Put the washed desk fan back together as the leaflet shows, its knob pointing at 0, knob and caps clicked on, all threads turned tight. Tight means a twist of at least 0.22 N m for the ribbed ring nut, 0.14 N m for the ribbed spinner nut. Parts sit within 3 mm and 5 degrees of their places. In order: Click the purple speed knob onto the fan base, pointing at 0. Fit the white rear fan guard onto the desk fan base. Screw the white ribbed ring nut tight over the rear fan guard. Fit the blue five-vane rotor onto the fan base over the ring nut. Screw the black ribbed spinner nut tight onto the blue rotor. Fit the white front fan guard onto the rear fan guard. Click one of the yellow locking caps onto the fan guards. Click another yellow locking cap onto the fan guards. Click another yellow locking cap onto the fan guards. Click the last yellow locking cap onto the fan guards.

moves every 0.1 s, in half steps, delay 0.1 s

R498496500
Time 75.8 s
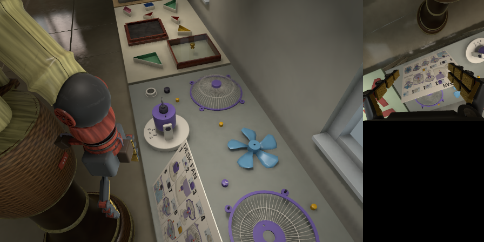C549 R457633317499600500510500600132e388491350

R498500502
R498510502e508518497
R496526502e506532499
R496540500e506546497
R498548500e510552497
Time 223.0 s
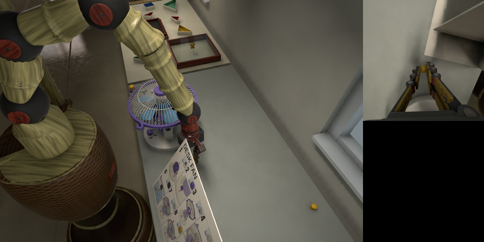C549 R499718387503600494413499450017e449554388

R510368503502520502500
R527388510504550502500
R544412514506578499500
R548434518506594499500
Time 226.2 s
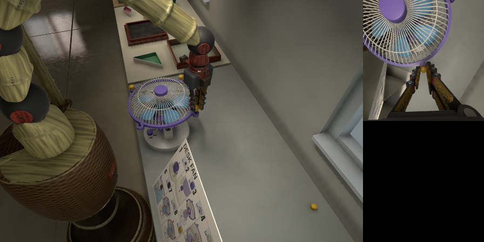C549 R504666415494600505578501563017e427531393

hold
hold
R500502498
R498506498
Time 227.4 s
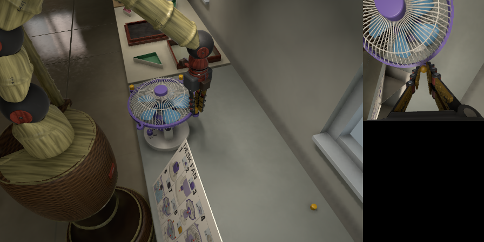C549 R504669415495600505578501563017e428532393

R498518498
R498516498
hold
R498516498500500500500
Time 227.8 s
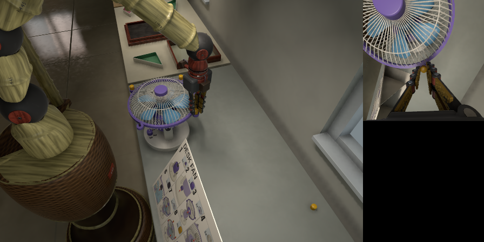C549 R504670415495600505578500563017e430533393

hold
hold
R498504498
R498494498
R498492498
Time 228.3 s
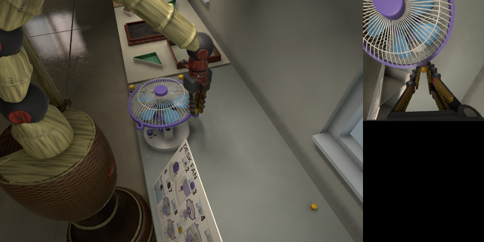C549 R504670415495600505578501563017e430533393

hold
hold
R498492498500500498513
hold
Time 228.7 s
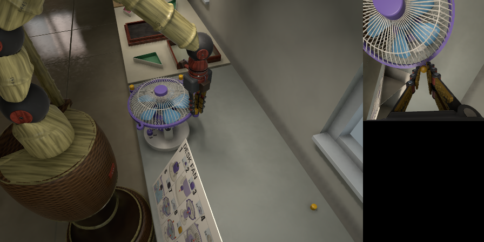C549 R504670415495600505578501563017e429533393

R498492498500500500500
hold
hold
hold
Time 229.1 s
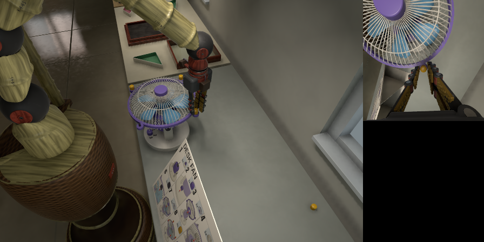C549 R504669415495600505578500563027e428532393

hold
R498498498
R500486500
R502468500500498500500
R518454502500490498500
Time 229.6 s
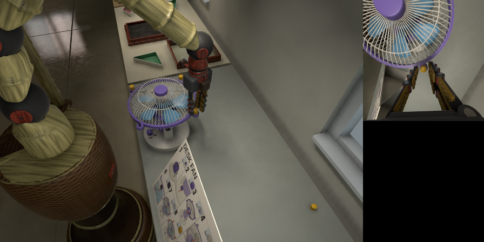C549 R504670415495600505578500563030e428532393

R543454504500480498500
R573480507500470496510
R597518511500462496500
R606554512500458496500
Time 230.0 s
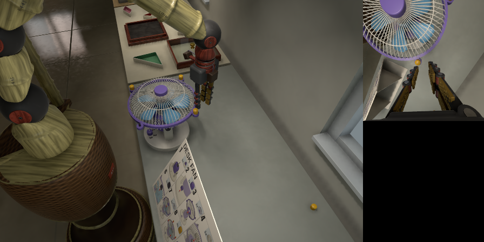C549 R510662416496600505572500570030e431532393

R602576513500458496500
R593588511499460494500
R589590512499462492500
R589590512499462492500
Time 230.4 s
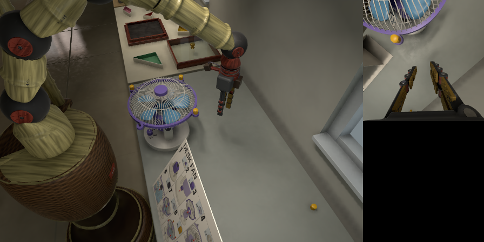C549 R533676419496600503547499588040e449547397

R591590511499460492500
R589590512499462494500
R586586512499464494500
R571572509499470494500
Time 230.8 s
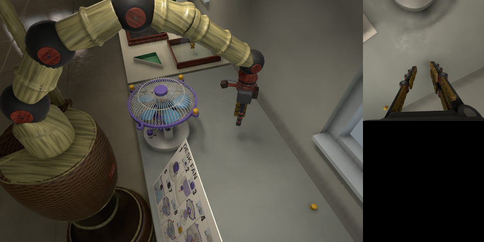C549 R552694421498600502521499598040e466568401

R551552507499476494500
R528526503499486494500
R510508501
hold
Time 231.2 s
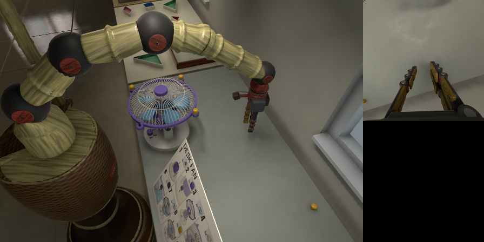C549 R564707423500600501505499600040e474583403

R498496498502500498500
hold
hold
hold
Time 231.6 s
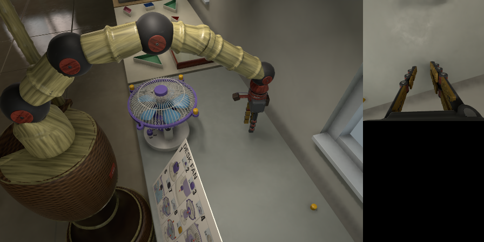C549 R564707423501600501504499600040e474583402

B503495500
B507487500
B511476500
B515466500
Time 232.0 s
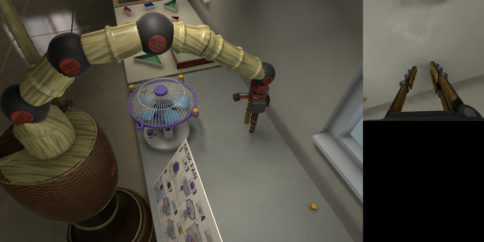C549 R564707422501600501504499600040e475583400

B520457500
B524450500
B527443499
B529438499
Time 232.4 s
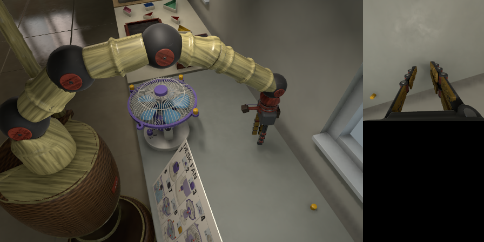C549 R571707404501600501504498600040e481583383

B530435500
B531434500
B531434499
B530436499
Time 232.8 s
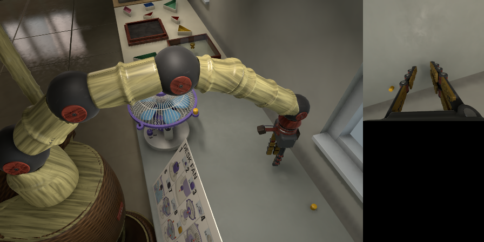C549 R581707377501600502504498600040e490583357

B528439500
B526444500
B523451500
B519460499
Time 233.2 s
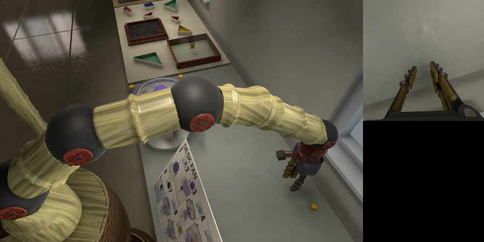C549 R590707352501600502504498600040e499583332

B515469500
B510478500
B505488500
hold
